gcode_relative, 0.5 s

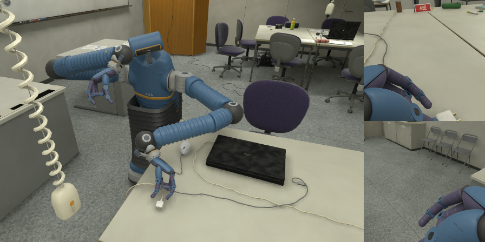R 788 109 1078, 55 29 -79, 47 -88 0, 36, tips 16 5 144, 15 77 142, 6 35 80, -9 31 71. L 937 429 778, 63 10 -77, 15 -99 0, 26, tips 16 -11 144, 15 -70 142, 6 -35 80, -9 -31 70. Camera 1554 717 1525, -82 -27 -51, -32 95 1

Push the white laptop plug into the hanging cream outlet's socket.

T1 G91 G1 X0.0 Y0.0 Z0.0 A0.0 B0.0 C0.0 S34.3
T2 G91 G1 X16.7 Y3.1 Z-20.4 A-0.1 B0.1 C-0.5 S23.3
T2 M100 (thumb) 0.3 -0.8 0.4
T2 M100 (index) 0.0 0.2 1.0
T2 M100 (middle) 0.0 -0.1 1.0
T2 M100 (ring) 0.0 0.3 0.0
